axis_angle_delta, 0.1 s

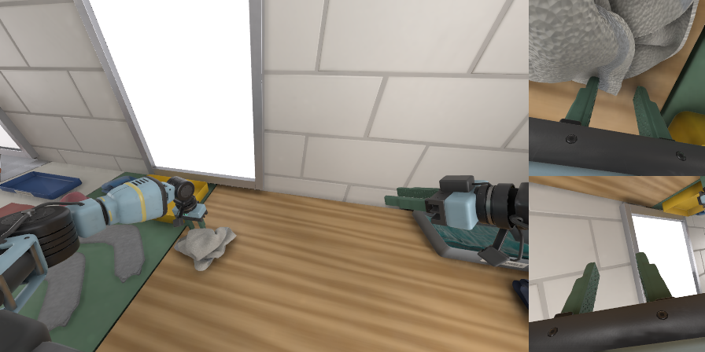R 525 -212 1137, 62 61 -50, -70 71 0, 45. L 571 382 822, 3 -7 -100, 1 100 -7, 42. Base. Head 12 34. Camera 165 19 1397, 81 17 -56, 21 -98 0

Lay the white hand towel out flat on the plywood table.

right position: 0.0 0.0 0.0
left position: 0.0 0.0 -0.1
base: 0.0 0.0 0.0
